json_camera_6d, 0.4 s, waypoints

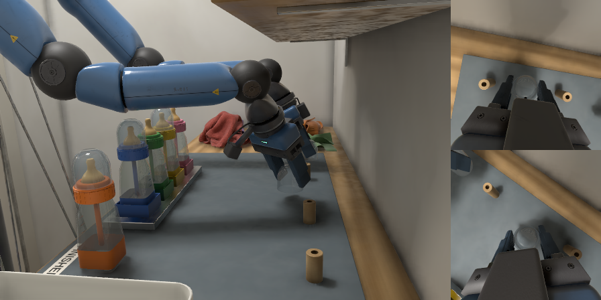R 135 52 772, 42 77 48, 60 17 -78, 52. L 217 -3 988, 50 86 12, -18 24 -95, 52. Base. Camera 306, -5 -97 -24
{"right": {"position": [0.135, 0.052, 0.772], "rotation": [0.682, -0.616, 0.394, 0.601, 0.165, -0.782], "gripper": 0.052}, "left": {"position": [0.217, -0.003, 0.988], "rotation": [0.847, -0.456, -0.272, -0.177, 0.241, -0.954], "gripper": 0.052}, "base": [0.000, 0.000, 0.000]}

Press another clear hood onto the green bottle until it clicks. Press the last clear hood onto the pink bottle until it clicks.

{"right": {"position": [0.003, -0.037, 0.763], "rotation": [0.757, -0.587, 0.286, 0.473, 0.192, -0.860], "gripper": 0.049}, "left": {"position": [0.080, -0.076, 0.956], "rotation": [0.796, -0.409, -0.446, -0.380, 0.235, -0.895], "gripper": 0.049}, "base": [0.000, 0.000, 0.000]}
